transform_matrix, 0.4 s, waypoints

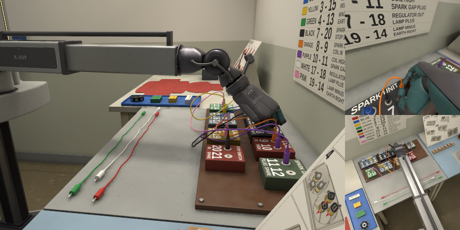R 988 -42 67, 32 47 -82, 66 -73 -16, 0, tips 18 37 104, 19 58 104, 7 33 77, -8 29 69, -17 31 62. Base. Camera 861 -760 314, -19 93 -30, 98 20 -2
matrix: 0.675 0.664 0.322 0.988 0.496 -0.731 0.468 -0.042 0.546 -0.156 -0.823 0.067; gripper: 0.000; thumb: 0.018 0.037 0.104; index: 0.019 0.058 0.104; middle: 0.007 0.033 0.077; ring: -0.008 0.029 0.069; little: -0.017 0.031 0.062
base: 0.000 0.000 0.000

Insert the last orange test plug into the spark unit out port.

matrix: 0.675 0.664 0.323 0.987 0.497 -0.732 0.467 -0.042 0.546 -0.155 -0.823 0.062; thumb: 0.018 0.039 0.103; index: 0.020 0.054 0.102; little: -0.017 0.031 0.063
